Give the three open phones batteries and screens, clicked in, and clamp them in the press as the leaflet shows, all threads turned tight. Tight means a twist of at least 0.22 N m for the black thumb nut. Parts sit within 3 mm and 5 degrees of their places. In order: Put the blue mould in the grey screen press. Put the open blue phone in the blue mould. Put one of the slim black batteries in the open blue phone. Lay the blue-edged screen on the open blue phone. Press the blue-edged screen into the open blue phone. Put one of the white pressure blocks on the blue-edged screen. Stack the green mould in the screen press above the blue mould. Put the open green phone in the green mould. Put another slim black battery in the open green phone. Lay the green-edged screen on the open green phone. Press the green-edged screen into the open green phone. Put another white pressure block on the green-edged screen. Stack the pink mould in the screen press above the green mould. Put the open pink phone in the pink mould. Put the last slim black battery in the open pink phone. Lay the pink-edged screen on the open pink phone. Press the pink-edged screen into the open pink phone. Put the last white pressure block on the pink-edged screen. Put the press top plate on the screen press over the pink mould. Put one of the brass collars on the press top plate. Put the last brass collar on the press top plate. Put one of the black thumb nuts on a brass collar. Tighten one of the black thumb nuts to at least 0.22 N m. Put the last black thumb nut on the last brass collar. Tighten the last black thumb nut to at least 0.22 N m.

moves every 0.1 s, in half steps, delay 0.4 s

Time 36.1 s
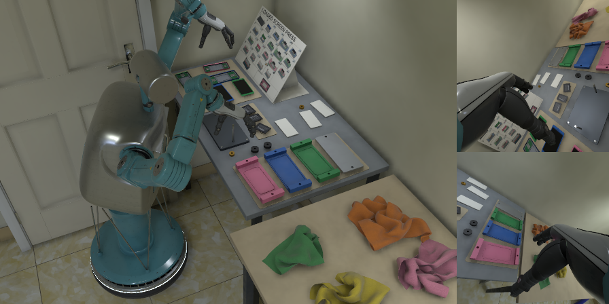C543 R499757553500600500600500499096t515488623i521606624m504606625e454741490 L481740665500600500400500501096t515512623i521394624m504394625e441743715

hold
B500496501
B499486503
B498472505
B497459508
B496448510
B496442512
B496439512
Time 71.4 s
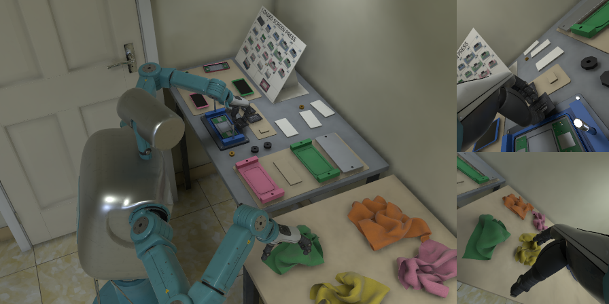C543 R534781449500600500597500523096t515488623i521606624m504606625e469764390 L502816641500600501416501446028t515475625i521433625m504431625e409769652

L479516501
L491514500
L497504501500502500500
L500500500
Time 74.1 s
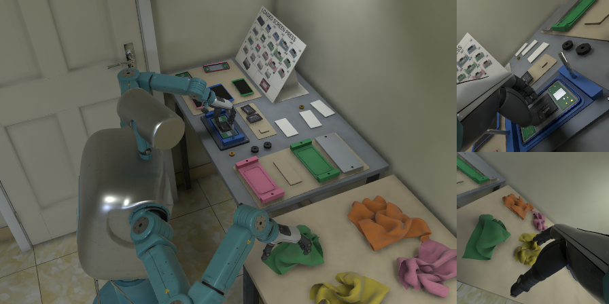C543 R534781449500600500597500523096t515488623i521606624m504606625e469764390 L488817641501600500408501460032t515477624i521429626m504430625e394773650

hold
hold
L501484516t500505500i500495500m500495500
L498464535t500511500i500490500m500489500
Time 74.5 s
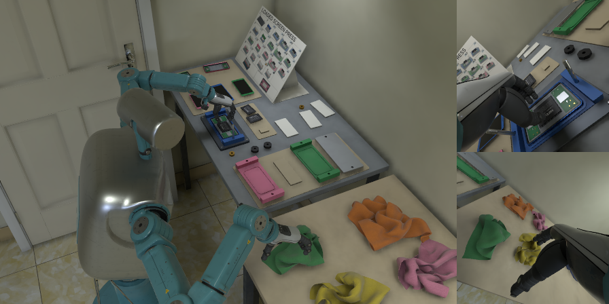C543 R534781449500600500597500523096t515488623i521606624m504606625e469764390 L488814641501600500408501460032t515477624i521429626m504430625e394772650

L497446552500498500500t500513500i500488500m500487500
L495436564
L496434572
L495444573
L494464571
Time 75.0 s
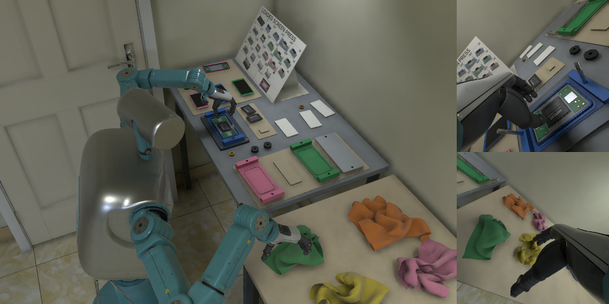C543 R534781449500600500597500523096t515488623i521606624m504606625e469764390 L488809646501600500408501460046t515484624i521422626m504422625e394772650

L496484567502498501500
L496500563
L497512561
L495528569500498500500
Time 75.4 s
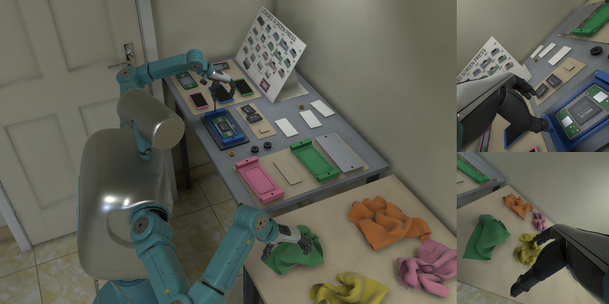C543 R534781449500600500597500523096t515488623i521606624m504606625e469764390 L487797661501600500409501460059t515490624i521416626m504416625e395771650

L493544577
L493554586
L494558589502498501500
L494556584
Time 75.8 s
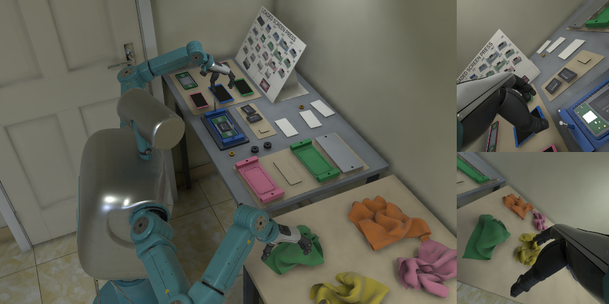C543 R534781449500600500597500523096t515488623i521606624m504606625e469764390 L486797675500600500409500459059t515490624i521416626m504416625e396771651

L494550575
L494538557
L496526538
L498514521
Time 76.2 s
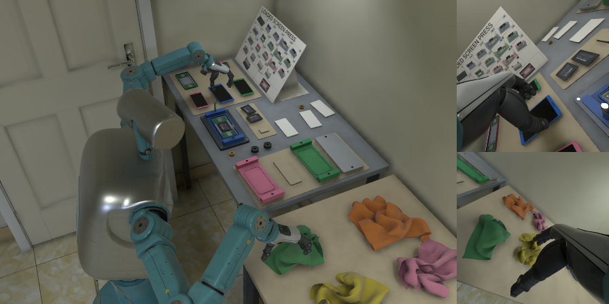C543 R534781449500600500597500523096t515488623i521606624m504606625e469764390 L484809693499600500409499458059t515490624i521416626m504416625e398771651

hold
L499500502500498500500
hold
hold
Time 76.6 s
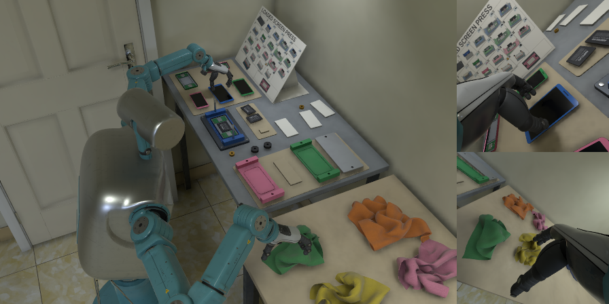C543 R534781449500600500597500523096t515488623i521606624m504606625e469764390 L483816704500600500409500458059t515490624i521416626m504416625e404771652

L499516497
L499532497
L498536499
L498530499
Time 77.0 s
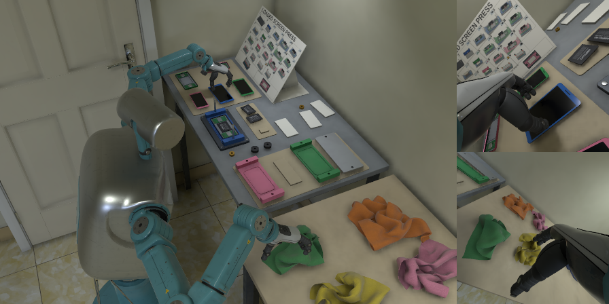C543 R534781449500600500597500523096t515488623i521606624m504606625e469764390 L483816704500600500410500457059t515490624i521416626m504416625e404771652

L498518499
hold
hold
Lt500496500i500502500m500503500
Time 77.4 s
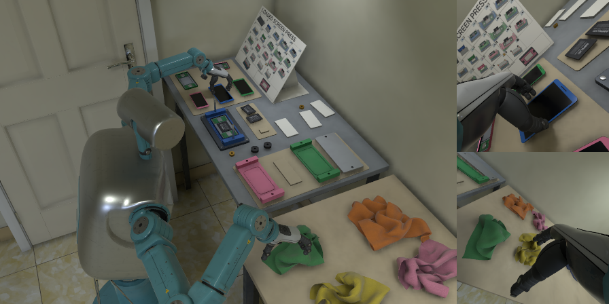C543 R534781449500600500597500523096t515488623i521606624m504606625e469764390 L483822704500600500410500457059t515490624i521416626m504416625e404772652

Lt500495500i500504500m500505500
Li500504500
Lt500496500i500502500m500501500
Lt501493499i500503499m500502499
Lt501490499i500506499m500503499
hold
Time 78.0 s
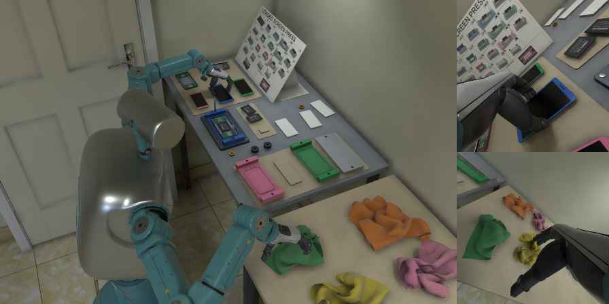C543 R534781449500600500597500523096t515488623i521606624m504606625e469764390 L483823704500600500410500457056t515488624i521418626m504417625e403772652

L500498500
L500494500
L500488500
L500480500
L502476501
L500476500
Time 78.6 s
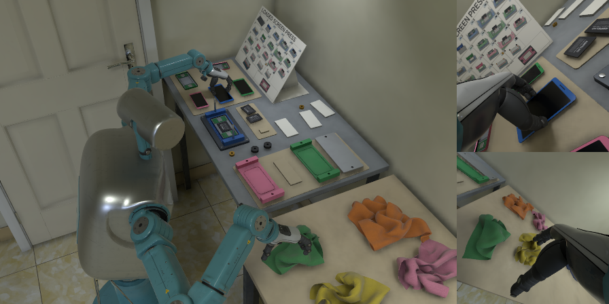C543 R534781449500600500597500523096t515488623i521606624m504606625e469764390 L483823704500600500410500457053t515486624i521419625m504417625e403772652

L500486500
L500494500
hold
hold
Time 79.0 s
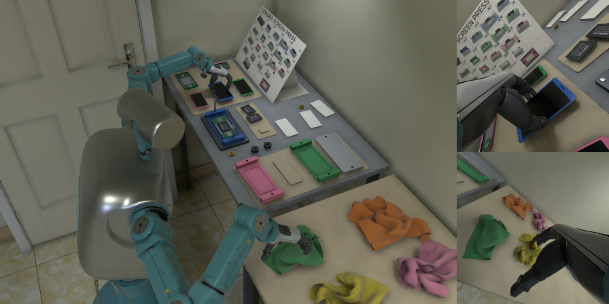C543 R534781449500600500597500523096t515488623i521606624m504606625e469764390 L483819704500600500410500457053t515486624i521419625m504417625e403772652

L502486483
L502470465
L503460453
L503456448
L504456446500502500500
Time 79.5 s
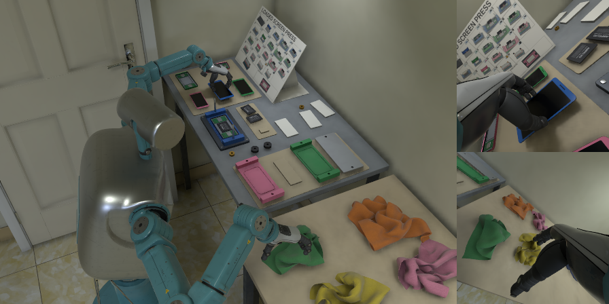C543 R534781449500600500597500523096t515488623i521606624m504606625e469764390 L483818704500600500410500457053t515486624i521419625m504417625e404771652

L503454448
L504456446
L504456446
L503458448498502499500
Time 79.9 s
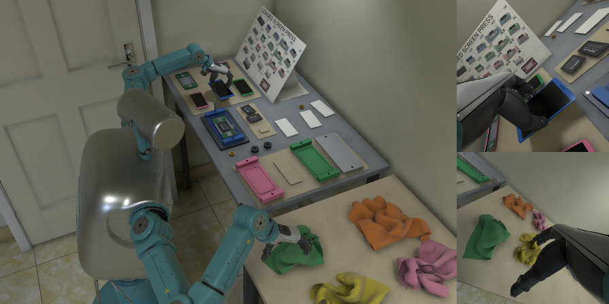C543 R534781449500600500597500523096t515488623i521606624m504606625e469764390 L484809693500600500410500457053t515486624i521419625m504417625e398771651

L503464450
L503478453
L504490451
L505498445
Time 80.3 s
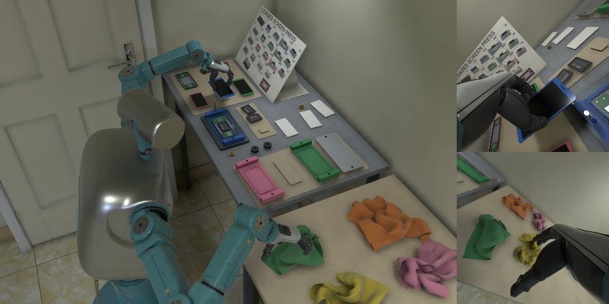C543 R534781449500600500597500523096t515488623i521606624m504606625e469764390 L484801684500600501410500457053t515486624i521419625m504417625e396770651

L505500436500502500500
L505500431
L503500430
L505502431
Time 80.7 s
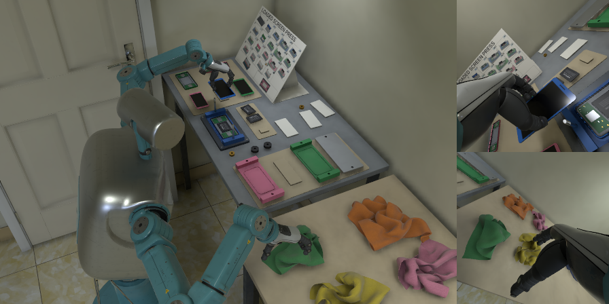C543 R534781449500600500597500523096t515488623i521606624m504606625e469764390 L485795673501600500409501458053t515486624i521419625m504417625e395770651

L505506431
L504516437
L505528445497502501500
L504546460
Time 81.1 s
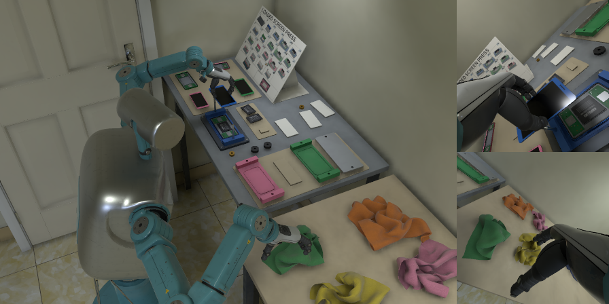C543 R534781449500600500597500523096t515488623i521606624m504606625e469764390 L486795659501600501409501459053t515486624i521419625m504417625e395770650

L503558472500502500500
L501566485500502500500
L500566491
L501556494
